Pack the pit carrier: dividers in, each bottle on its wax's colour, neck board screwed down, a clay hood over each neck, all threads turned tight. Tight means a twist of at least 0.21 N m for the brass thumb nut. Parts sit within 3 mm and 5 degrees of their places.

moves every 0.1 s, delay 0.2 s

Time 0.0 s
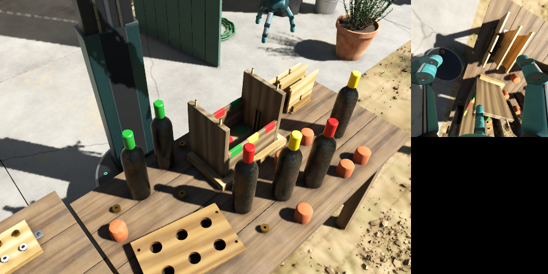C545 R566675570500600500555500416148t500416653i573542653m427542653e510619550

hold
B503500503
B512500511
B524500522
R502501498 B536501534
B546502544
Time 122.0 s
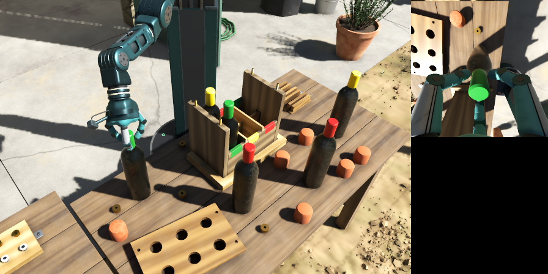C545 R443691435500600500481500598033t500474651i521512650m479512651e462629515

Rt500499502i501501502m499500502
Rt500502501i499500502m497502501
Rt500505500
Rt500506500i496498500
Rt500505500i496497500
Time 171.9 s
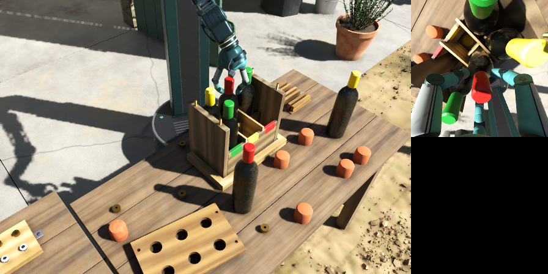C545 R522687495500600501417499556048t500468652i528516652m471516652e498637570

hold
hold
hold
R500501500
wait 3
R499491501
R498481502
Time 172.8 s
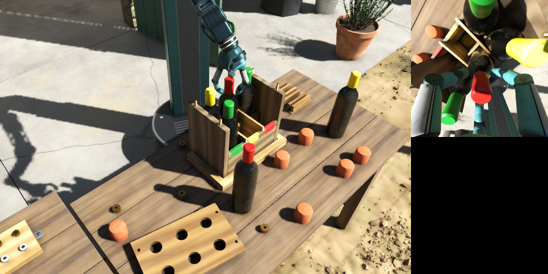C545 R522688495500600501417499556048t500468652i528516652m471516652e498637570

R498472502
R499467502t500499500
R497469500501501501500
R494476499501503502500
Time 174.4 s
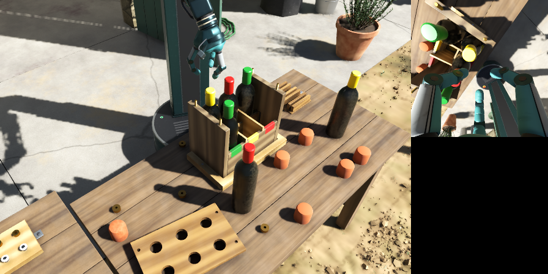C545 R503667492495600506431493572049t500467652i528516652m472516652e491630564

B517500507
B531500514
B542501520
B551501525
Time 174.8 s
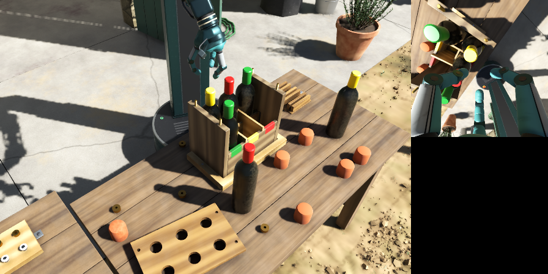C545 R505666489495600505431493572049t500467652i528516652m472516652e494630558

R503503496 B558502526
B564502527
R501499501 B567502528
B566502527
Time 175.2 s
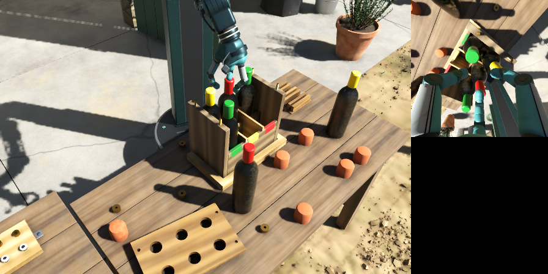C545 R524667468495600505426493566049t500467652i528516652m472516652e509630536

B563502526
B558501523
B550501520
B541501518
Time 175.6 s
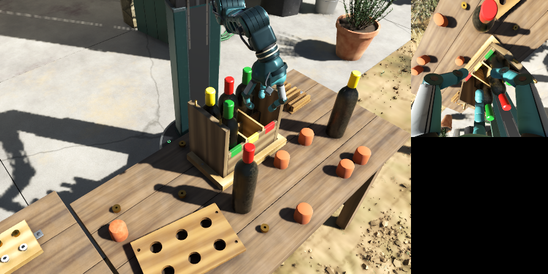C545 R548668446494600505421492560049t500467652i528516652m472516652e526630513

B530501513
B517500506
hold
R497498503
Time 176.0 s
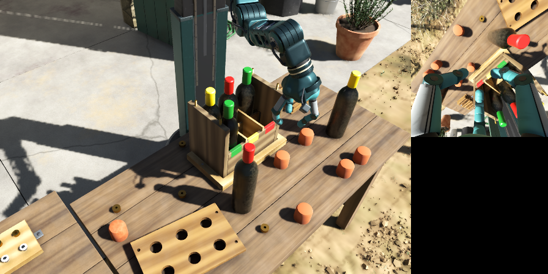C545 R562668434494600505418492556049t500467652i528516652m472516652e536630502

hold
hold
hold
hold
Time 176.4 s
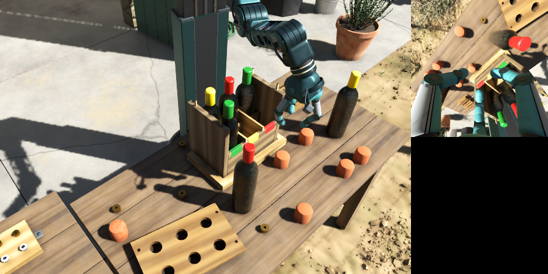C545 R561667434494600504418493556049t500467652i528516652m472516652e536630502

hold
hold
hold
R493500497499502500500
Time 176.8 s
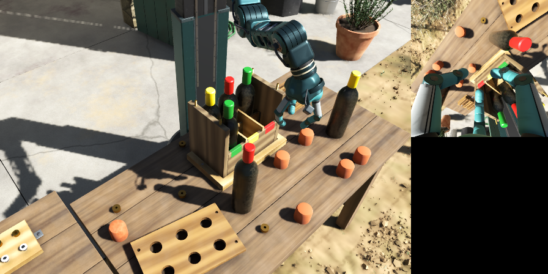C545 R562668434494600504418492556049t500467652i528516652m472516652e536630502

R485502492498504500500
R474505488498506499500
R465507485499506498500
R458506483499508498500
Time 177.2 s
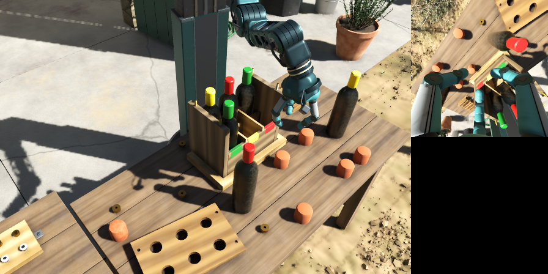C545 R558668432494600503420494560049t500467652i528516652m472516652e533630502

R456504483498510497500
R459505485498511497500
R465508487498510498500
R477510491498506499500
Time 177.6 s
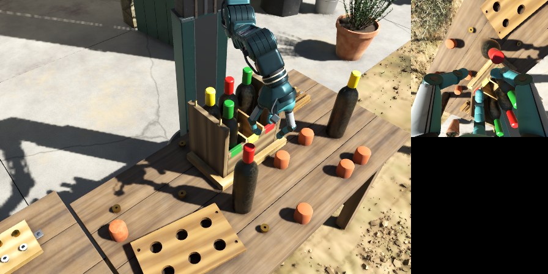C545 R540670425498600501428498570049t500467652i528516652m472516652e523629500

R488511496499503499500
R496507499
R499503500
hold
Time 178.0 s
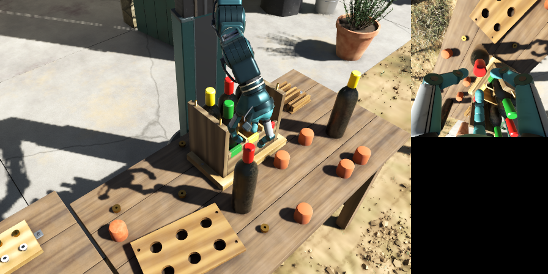C545 R532675422501600500434501575049t500467652i528516652m472516652e519630500

hold
R501507499
R501515499
R501520500
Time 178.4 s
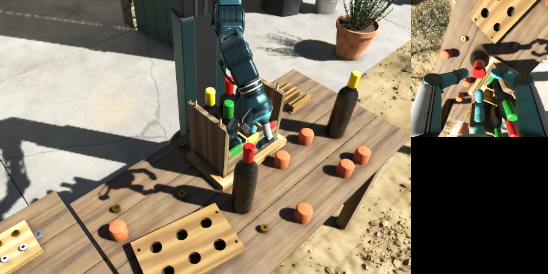C545 R532676422501600500434501575049t500467652i528516652m472516652e519630500

R501522500
R500523500
R500522500t500502500i498499500m502499500
R500519500i497498499m503498499
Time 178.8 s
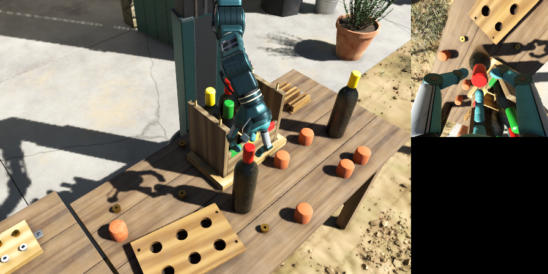C545 R532685421501600500434500575049t500467652i528516652m472516652e519631501

R500514500t500510497i488493496m513493496
R500508500t500501500i500500501m501500500
Rt500507498i492495498m509495497
Rt500498502i504502502m496502502
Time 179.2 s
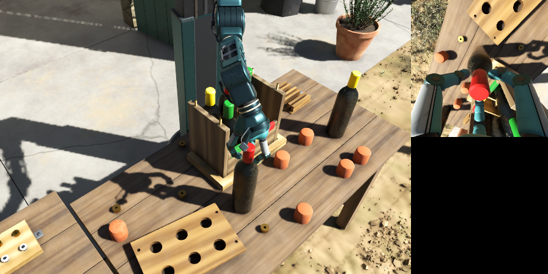C545 R532691421501600500434500575034t500473651i521512650m479512650e519631501

Rt500500501i500500501m499500501
Rt500501501i499499501m496502502
Rt500504500i498499501
Rt500504500i497498500
Rt500504500i497498500
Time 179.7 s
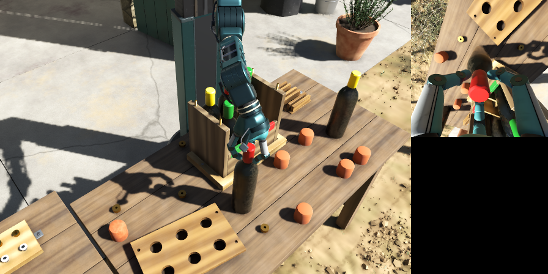C545 R532691421501600500434501575035t500474652i521512652m476514652e519631501

Rt500504500i496498500
Rt500499500i499500500
Rt500506497i491495495m509495496
Rt500513494i483490490m518490492
Rt500515494i482489490m518489492
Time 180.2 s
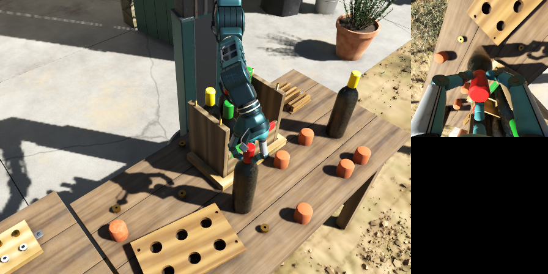C545 R532691421501600500434501575031t500477652i520511652m477513652e519631501

R500498500t500512495i485491493m512493495
R500494500t500514494i482490491m514492493
R501488500t500516492i479488488m517490491
R501481500t500519491i477486485m521488488
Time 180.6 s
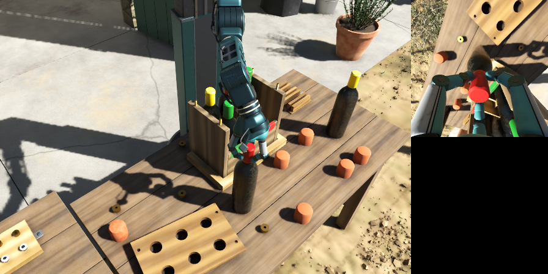C545 R532691421501600500434500575027t500478652i518511652m480511651e519631501

R500474499t500521489i474485483m523486486
R500468500t500523487i472483480m526485483
R499462501i472483480
R500466501i472483480
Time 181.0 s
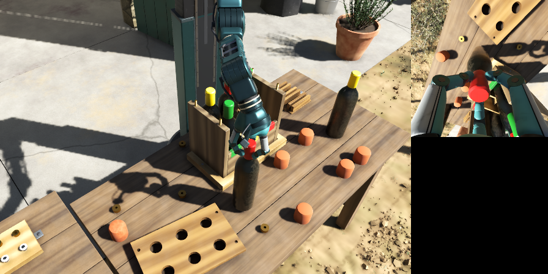C545 R532684421501600500434500575026t500479651i518510652m481511651e519631501

R500477501i472483480
R500488502
R500492501
hold
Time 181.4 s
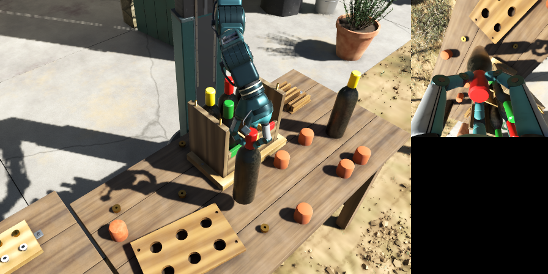C545 R532675421501600500434500575026t500479651i518510652m481511651e519630500

hold
hold
hold
R500494502
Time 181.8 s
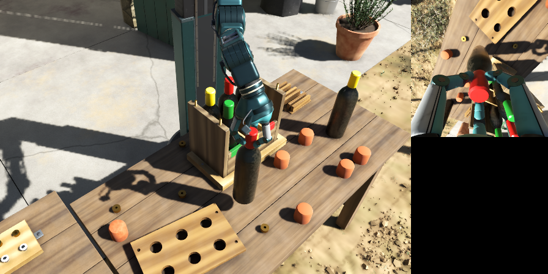C545 R532675421501600500434500575026t500479651i518510652m481511651e519629500

hold
Ri472482480
Ri472482480
Ri472482480
Ri472482480
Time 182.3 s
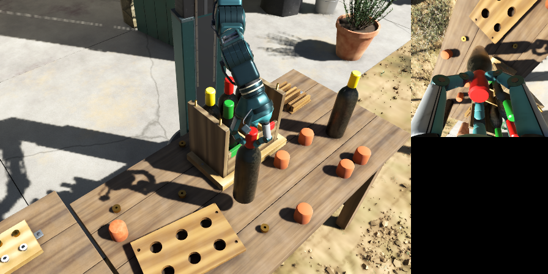C545 R532675421501600500434500575026t500479651i518510652m481511651e519630500

R500491502i472482480
R500486502i472482480
R501477502t500522488i472482480
R502468502500501500500i472482480
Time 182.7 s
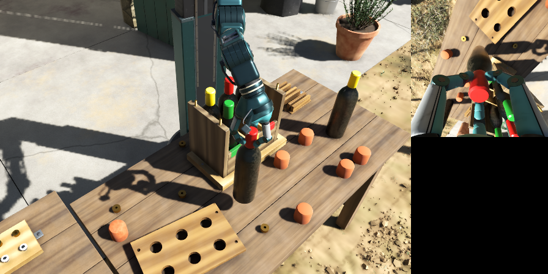C545 R532674421501600500434500575026t500479651i518510652m481511651e519629500

R505458501i472482480
R508451502i473482480
R512446502i473482480
R516444503i473482480
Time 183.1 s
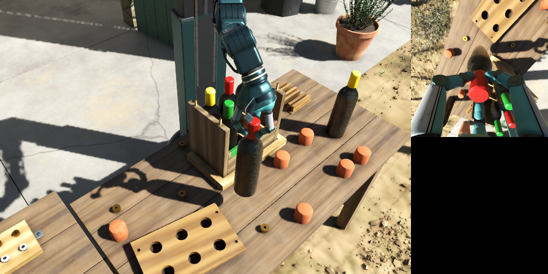C545 R533662421500600500435500576026t500479651i518510652m481511651e521625497

R521445503i473482480
R525446503500499500500i473482480
R529449504500498500500i473482480
R532451505500498500500i473482480
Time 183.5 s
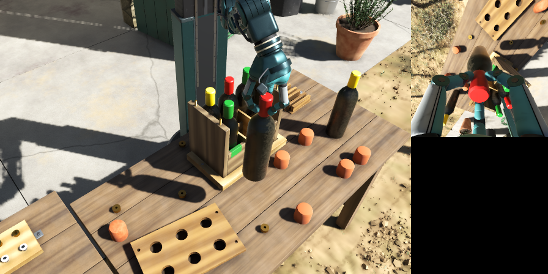C545 R541640421500600500435500576026t500479651i518510652m481511651e526614492

R535453505500497500500i473481480
R537454506500496500500i473481480
R537456507500495500500i473481480
R537458507499496500500i473481480
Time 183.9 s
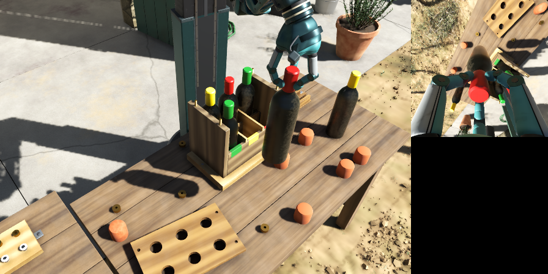C545 R555622423500600500432500573026t500479651i518510652m481511651e534600489

R533462507499497499500i473481480m526484483
R529466507499497499500i473481480m526484483
R521472506i473481480m526484483
R515478505i473481480m525484483
